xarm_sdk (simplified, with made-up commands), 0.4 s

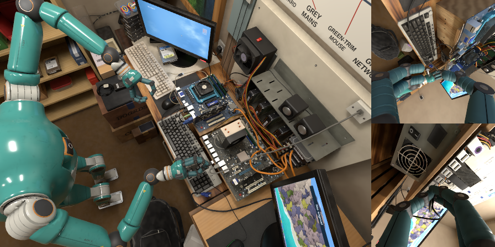R 688 -250 940, 98 -14 13, 0 66 75, 0, tips 0 -6 145, 12 0 144, -12 9 147. L 553 107 1002, 43 -64 -63, 81 -4 59, 30, tips 0 24 130, 12 -23 131, -12 -23 131. Base. Camera 530 -395 1776, 16 38 -91, 94 -34 2
right.set_servo_cartesian([688.4, -250.4, 940.4, 80.1, 40.2, 75.4])
right.set_gripper_position(0)
right.move_thumb(0.0, -6.1, 145.1)
right.move_index(11.5, -0.2, 143.5)
right.move_middle(-11.5, 9.5, 147.0)
left.set_servo_cartesian([553.5, 107.3, 1002.2, 137.1, 30.2, 62.4])
left.set_gripper_position(201)
left.move_thumb(0.0, 24.0, 129.8)
left.move_index(11.5, -22.8, 130.7)
left.move_middle(-11.5, -23.1, 130.8)
base.move(0.0, 0.0, 0.0)

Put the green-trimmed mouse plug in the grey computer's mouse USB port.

right.set_servo_cartesian([694.2, -250.9, 941.0, 81.2, 38.5, 77.9])
right.move_thumb(0.0, 9.3, 137.6)
right.move_index(11.5, -8.8, 138.5)
right.move_middle(-11.5, -12.2, 136.0)
left.set_servo_cartesian([553.7, 107.2, 1002.4, 137.2, 30.1, 62.4])
left.move_thumb(0.0, 23.5, 129.7)
left.move_index(11.5, -22.4, 130.7)
left.move_middle(-11.5, -22.7, 130.8)
base.move(-0.2, 0.0, 0.0)
